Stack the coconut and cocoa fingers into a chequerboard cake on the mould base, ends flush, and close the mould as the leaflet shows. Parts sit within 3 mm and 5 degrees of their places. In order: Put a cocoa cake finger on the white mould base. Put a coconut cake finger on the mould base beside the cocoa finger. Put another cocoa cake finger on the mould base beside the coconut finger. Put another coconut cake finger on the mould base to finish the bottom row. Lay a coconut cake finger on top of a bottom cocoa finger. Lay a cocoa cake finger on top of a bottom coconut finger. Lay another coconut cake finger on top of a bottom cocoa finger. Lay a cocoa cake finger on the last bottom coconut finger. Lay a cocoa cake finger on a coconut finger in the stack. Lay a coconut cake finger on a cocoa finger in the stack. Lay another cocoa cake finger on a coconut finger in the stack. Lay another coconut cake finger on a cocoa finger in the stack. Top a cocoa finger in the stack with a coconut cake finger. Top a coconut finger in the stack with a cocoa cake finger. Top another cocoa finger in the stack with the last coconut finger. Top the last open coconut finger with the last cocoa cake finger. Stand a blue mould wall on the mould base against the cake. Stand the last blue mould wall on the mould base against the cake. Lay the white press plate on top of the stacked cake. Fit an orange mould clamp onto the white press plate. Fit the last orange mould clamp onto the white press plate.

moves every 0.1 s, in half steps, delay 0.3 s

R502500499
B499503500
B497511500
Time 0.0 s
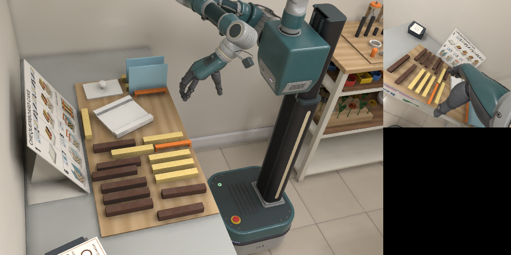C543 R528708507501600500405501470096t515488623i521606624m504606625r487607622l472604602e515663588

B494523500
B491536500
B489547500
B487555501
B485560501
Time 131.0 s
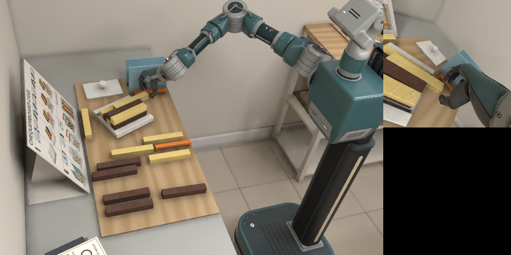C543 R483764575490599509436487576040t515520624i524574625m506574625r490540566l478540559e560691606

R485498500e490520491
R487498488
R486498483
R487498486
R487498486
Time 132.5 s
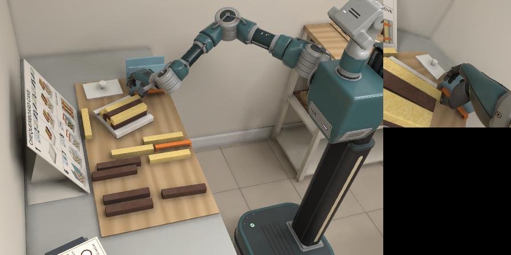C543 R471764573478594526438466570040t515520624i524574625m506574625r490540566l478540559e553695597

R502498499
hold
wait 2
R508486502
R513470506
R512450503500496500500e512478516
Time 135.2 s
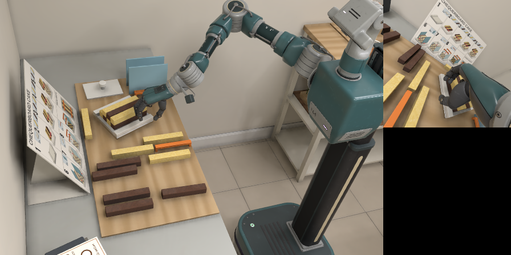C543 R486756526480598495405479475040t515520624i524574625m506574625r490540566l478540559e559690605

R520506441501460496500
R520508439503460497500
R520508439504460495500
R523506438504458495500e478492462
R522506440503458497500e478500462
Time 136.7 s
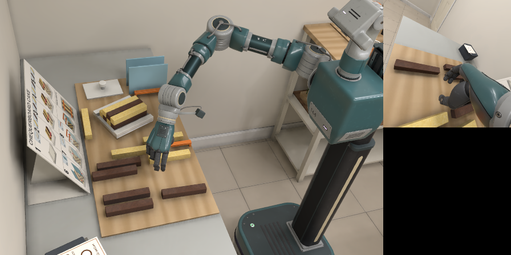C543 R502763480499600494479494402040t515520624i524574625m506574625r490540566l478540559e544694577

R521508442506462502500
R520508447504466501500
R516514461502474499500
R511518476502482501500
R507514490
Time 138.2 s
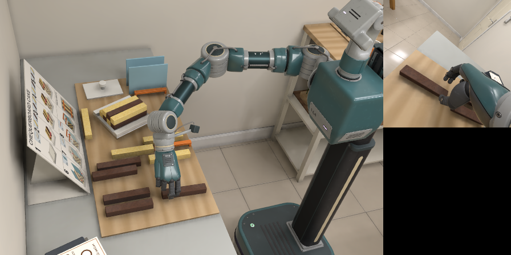C543 R509771461500600500525499403038t515520624i524573625m506573625r490540566l478540559e540705552

R502504499t500503500i500497500m500496500
Rt500503500i500497500m500496500
Rt500503500i500497500m500496500
Rt499504500i500497500m500496500
Rt499499500i500497500m501500500
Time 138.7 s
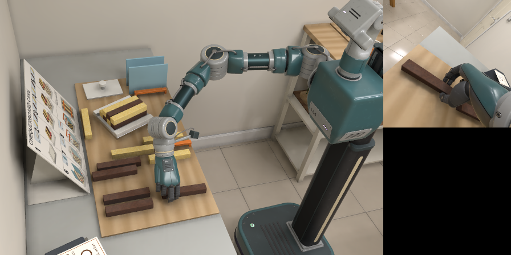C543 R509776461500600500525500403027t515526624i524568625m506567625r490540566l478540559e540708552

Ri500497500
Ri500496501m500501500
Rt500504499i499500500m500498499
Rt501509498i499499499m500496499r500500498l501500499
Rt501512497i499498498m500495498r500500497l501500497
Rt501510498i499496499
Rt500508499m499495499r500500497
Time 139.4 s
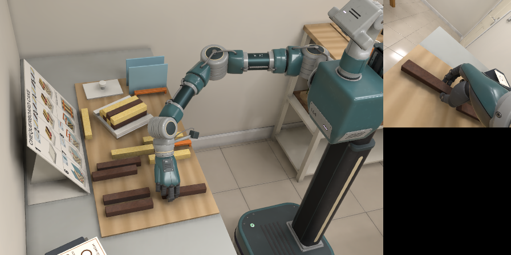C543 R509776461500600500525500403024t515526624i524563626m506565625r490540566l478540559e540708552

R502496501t500507499r500500497l500500498
R501474502500504500500i500495499l500500498
R499450510500508500500t500508498m500495498r500500497l500500498
R494446527500520500500i500495499l500501498
R487458544500530500500t500509498r500501497l500501498e501458552
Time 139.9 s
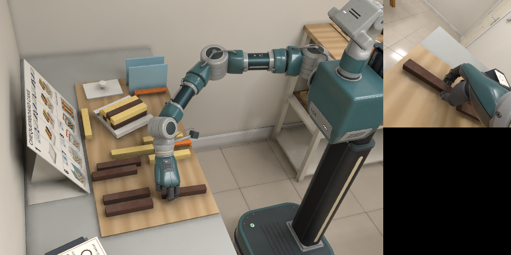C543 R509776461500600500525500403019t515530624i523564625m506563625r490540562l479540556e540708552

R484474556500538500500
R481482557500540500500r500501498l500501498
R482488559500540500500
R483488558500540500500
R483488558502542501500r499501499
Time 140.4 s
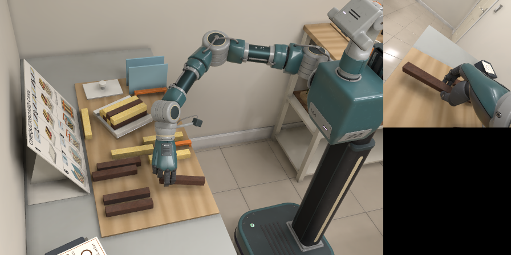C543 R506766470500600500505500400017t515530624i524562625m506562624r490541558l479541553e540699563

R481488557502542501500e517462542
R481488559499542502500e518458539
R482488559499540502500
R482488559502540501500
R483488558502542501500e517484534
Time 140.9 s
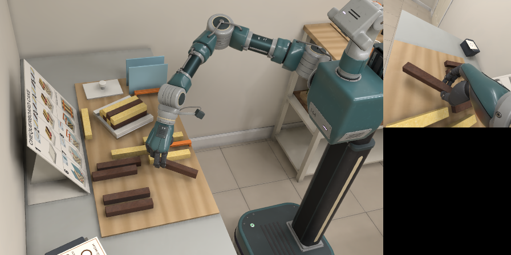C543 R501763485500600500469500405017t515530624i524562625m506562624r490542556l478542551e544690576

R483488558500542500500e518496539
R482488559500542500500e518498537
R482488559500542500500
R483488558500542500500
R484488556500540500500e516510532
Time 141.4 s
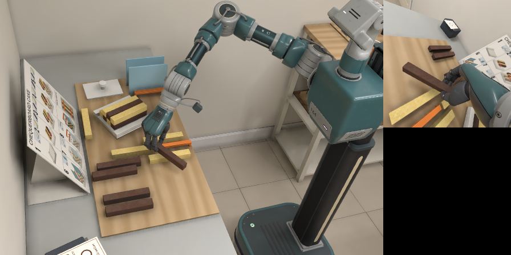C543 R495761500500600500437500422017t515530624i524562625m506562624r490542556l478542551e549683586

R483488558502540501500e516514532
R483490558502542501500
R483488558501542502500
R483486558499540502500
R483488558500540500500
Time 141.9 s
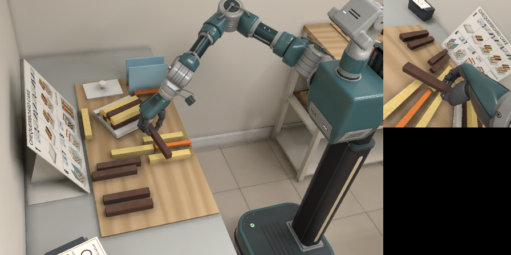C543 R490758516501600500414501450017t515530624i524562625m506562624r490542556l478542551e553684595

R483488558500542500500
R483488558502542501500e508492509
R483488558502540501500
R483488558502540501500
R483488558500542500500
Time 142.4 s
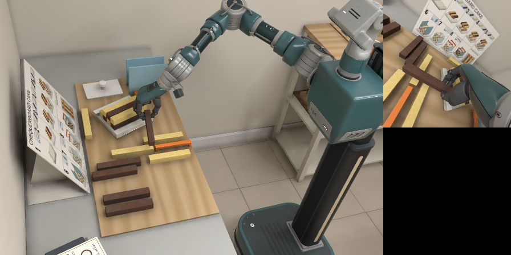C543 R485756531500600500401500484017t515530624i524562625m506562624r490542556l478542551e556685600

R483486558500542500500
R484486556500540500500
R484488556501540502500e499496498
R485488558501540502500e497494495
R483488558500540500500
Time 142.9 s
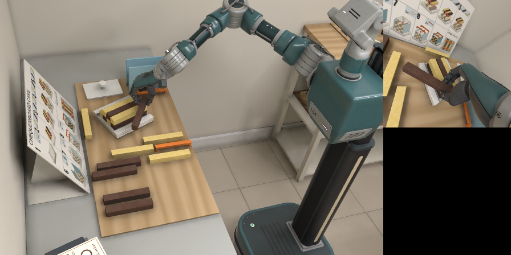C543 R479753546501600500402501521017t515530624i524562625m506562624r490542556l478542551e558684601

R483488558500542500500
R483488558502540501500
R486494554502538501500
R488504549500534500500
R490520533500524500500
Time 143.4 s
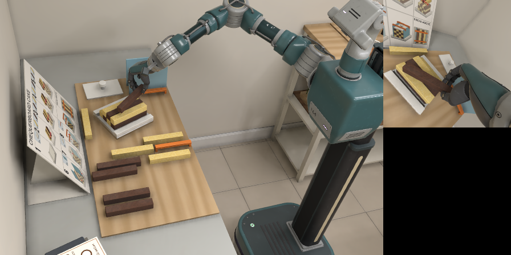C543 R474750561501600500416501555017t515530624i524562625m506562624r490542556l478542551e557683600

R494530519502514501500e487510486
R500524506e491504489
hold
R504498499499500502500
hold
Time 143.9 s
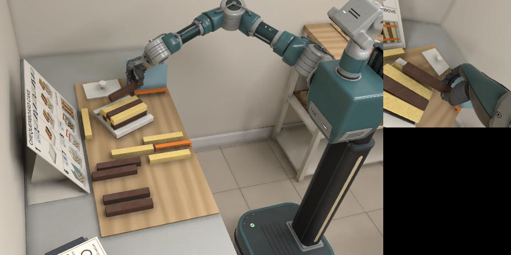C543 R470754572501600500433501574017t515530624i524562625m506562624r490542556l478542551e555685598

R502498499
hold
hold
hold
R502516501492502506500
R500534500485502510500
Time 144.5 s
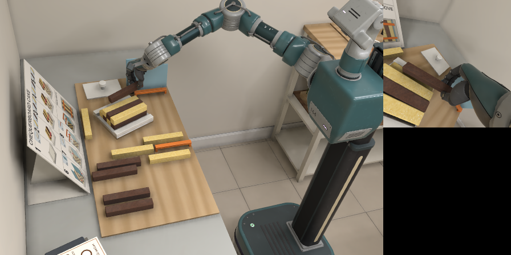C543 R470755572501600500433500575017t515530624i524562625m506562624r490542556l478542551e555685598

R502542501488502507500
R503534497
R506524495499500502500
R506514495
R504508499
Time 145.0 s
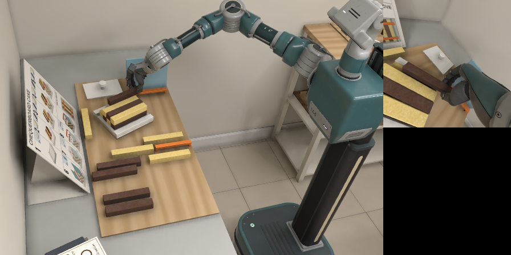C543 R470762572497600493434503575017t515530624i524562625m506562624r490542556l478542551e556688600

R502506499
hold
Rt500509498i500497499m500495499r500501499
hold
hold
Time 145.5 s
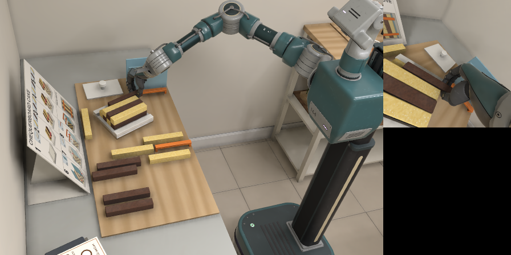C543 R470765572496600493434503575017t515530624i524562625m506562624r490542556l478542551e556690600

hold
hold
Rt500507498i499498499m500496498
Rt500503500i500499500m500498500
Rt500499500i500501500m500501500
Rt500499500
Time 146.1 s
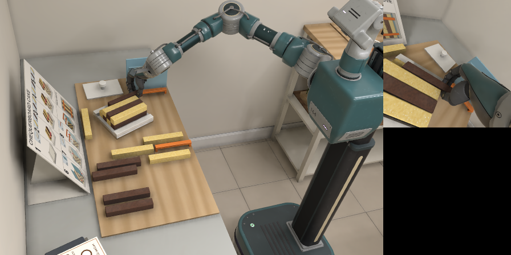C543 R470765571496600493434503575017t514530624i524562625m506562625r490543556l478542551e555690600

Rt500498500i500502500m500502500
Rt500498500i500503500m500502500
Rt500495500i500505500m500506500r500500501l500500501
Rt500491500i500509500m500510500r500500503
Rt500493500r500499504l501498505
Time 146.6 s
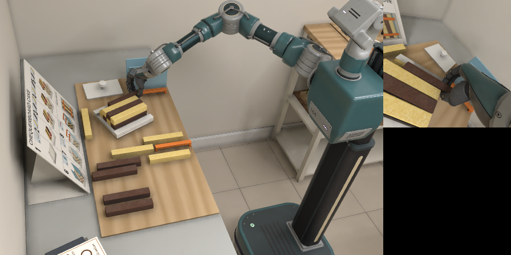C543 R470765571496600493434503575022t514528625i524564625m507564625r490543556l478542551e555690600

Ri500505500r500498507l500499503
Rt501499500r500499504l501497504
Rr500501503l501498503
Rr500500502l501499503
Rr500500502
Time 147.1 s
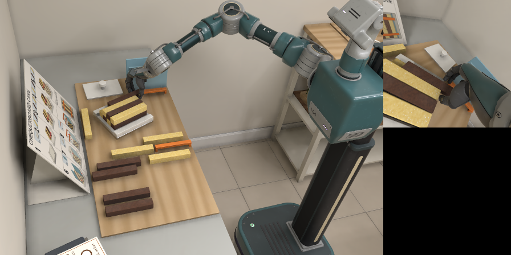C543 R470765571496600493434503575039t514520625i524574625m507574625r490541562l478540555e555690600

R504498499
R515496506506496502500r500499501l500500501
R525494516510490503500r500499501e519508527
R528494519515482505500e524510532
R525494514519478506500r500500501e518508524
R521494508523476507500e515506519
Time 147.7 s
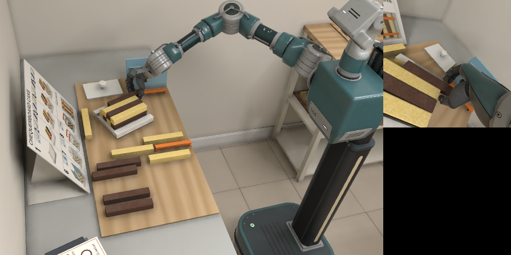C543 R471765572496600494434502575040t515519625i524574625m507574625r490541565l479539559e556690601

R519494508523476507500e518512522
R510498509523476507500e515518519
R499498510523476507500
R489496507523474507500
R487496509523474507500
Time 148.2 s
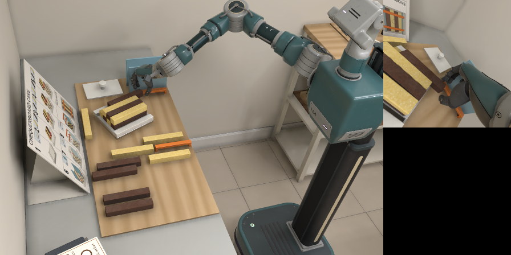C543 R476764576490599510421486560040t515519625i524574625m507574625r490540566l479539559e562691608

R487496509523474507500
R489498509523476507500e506518508
R489498501510484507500
R488498492498494506500
R485496487490498505500
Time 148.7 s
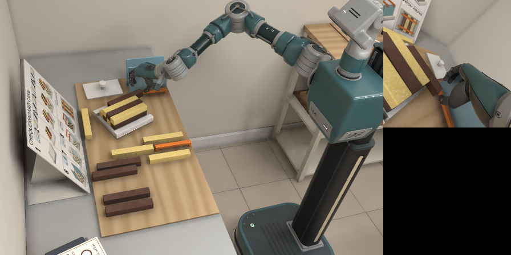C543 R473763580480594526411471536040t515519625i524574625m507574625r490540566l479539559e563693610

R487498486490500505500
R489498488490500505500
R489496488490500505500
R489496488491500503500
R489498488491500503500
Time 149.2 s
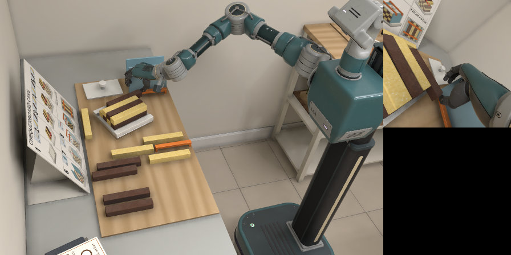C543 R469763578473593525411466530040t515519625i524574625m507574625r490540566l479539559e564696610

R489500488491500503500
R488498490490500505500
R490498491493500504500
R494498492495500503500
hold
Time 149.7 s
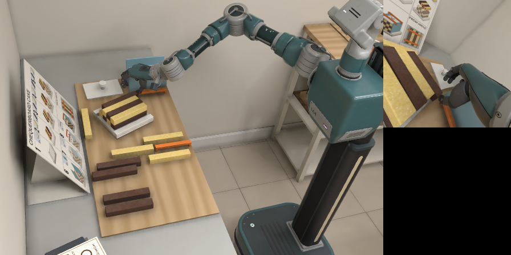C543 R465763575470594517412466533040t515519625i524574625m507574625r490540566l479539559e562697609

hold
hold
R502498499
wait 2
R508484502m500499500
R513474506
R510476507
R506490502
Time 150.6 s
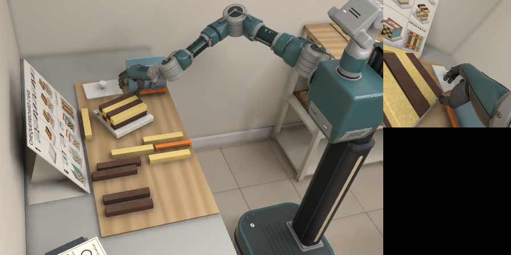C543 R463763574468594513412466534040t515519625i524574625m507574625r490540566l479539559e562697608

hold
hold
hold
R504496499
R504488499
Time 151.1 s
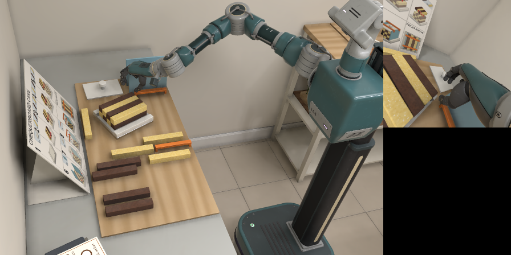C543 R465759575468594513412466534039t515519625i524574625m507573625r490540566l479539559e564696610

R502472499e500474500
R502454499e499454498
R502448499e500452500
R502454499e500460500
R502456499e500460500
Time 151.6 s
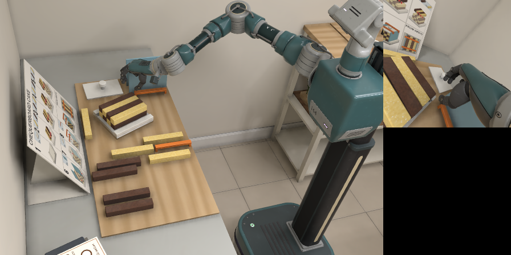C543 R465756575468594513412466534039t515519625i524574625m507573625r490540566l479539559e564694611

R502458499e498460499
R502466499e497460497
R502482499e497474497
hold
hold
